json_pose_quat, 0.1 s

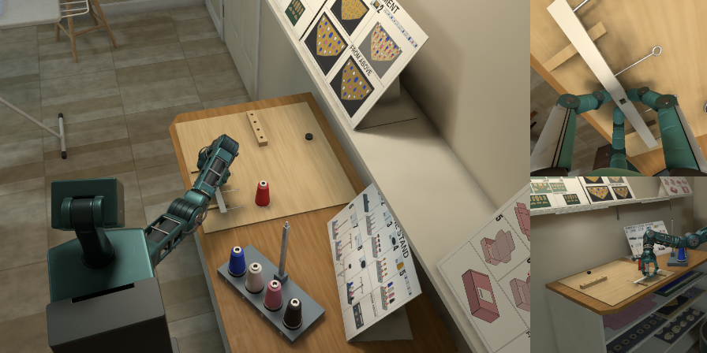R 563 -365 30, 0 0 -100, -88 -47 0, 25, tips 0 -20 151, 19 11 152, -17 10 151. Base. Camera -657 -91 1440, 63 -24 -74, -32 -95 4
{"arm": {"position": [0.563, -0.365, 0.030], "rotation": [0.001, 0.858, -0.514, 0.001], "gripper": 0.025, "thumb": [0.000, -0.020, 0.151], "index": [0.019, 0.011, 0.152], "middle": [-0.017, 0.010, 0.151]}, "base": [0.000, 0.000, 0.000]}

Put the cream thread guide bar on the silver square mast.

{"arm": {"position": [0.563, -0.365, 0.031], "gripper": 0.009, "thumb": [0.000, -0.014, 0.149], "index": [0.007, 0.004, 0.146], "middle": [-0.008, 0.005, 0.147]}}
